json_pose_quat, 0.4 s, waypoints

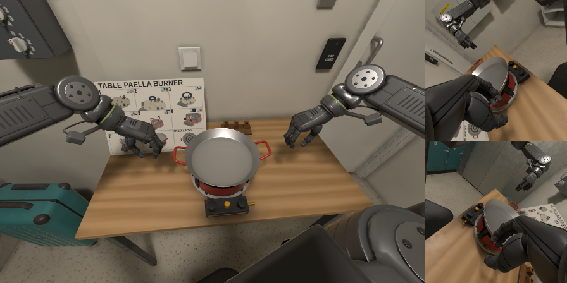R 316 -409 205, -2 1 -100, 35 94 1, 22, tips 13 22 104, 20 57 105, 5 56 105, -8 33 56, -18 33 50. L 466 -2 206, -2 2 -100, 34 94 1, 22, tips 12 -22 104, 20 -56 105, 5 -56 105, -8 -34 55, -18 -33 50. Base. Head -26 46. Camera 125 -36 558, 63 -30 -72, -44 -90 0
{"right": {"position": [0.316, -0.409, 0.205], "rotation": [0.010, -0.176, -0.984, -0.005], "gripper": 0.022, "thumb": [0.013, 0.022, 0.104], "index": [0.020, 0.057, 0.105], "middle": [0.005, 0.056, 0.105], "ring": [-0.008, 0.033, 0.056], "little": [-0.018, 0.033, 0.050]}, "left": {"position": [0.466, -0.002, 0.206], "rotation": [0.010, -0.174, -0.985, -0.007], "gripper": 0.022, "thumb": [0.012, -0.022, 0.104], "index": [0.020, -0.056, 0.105], "middle": [0.005, -0.056, 0.105], "ring": [-0.008, -0.034, 0.055], "little": [-0.018, -0.033, 0.050]}, "base": [0.000, 0.000, 0.000], "head": [-0.450, 0.798]}

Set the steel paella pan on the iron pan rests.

{"right": {"position": [0.315, -0.411, 0.204], "rotation": [0.013, -0.175, -0.984, -0.005], "ring": [-0.009, 0.034, 0.056]}, "left": {"position": [0.466, -0.001, 0.206], "rotation": [0.013, -0.175, -0.984, -0.008], "gripper": 0.021, "thumb": [0.012, -0.023, 0.104], "middle": [0.005, -0.057, 0.105], "little": [-0.017, -0.033, 0.050]}, "head": [-0.449, 0.798]}
